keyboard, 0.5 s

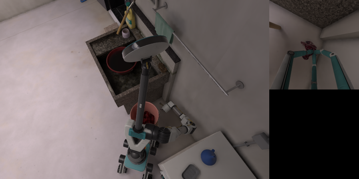R 233 2024 684, 8 92 38, 94 -20 29, 1, tips 0 -10 199, 3 2 200, -7 5 199. Base. Camera 2230, -8 90 42, 100 9 0

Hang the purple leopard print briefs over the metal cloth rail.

> r1 z72
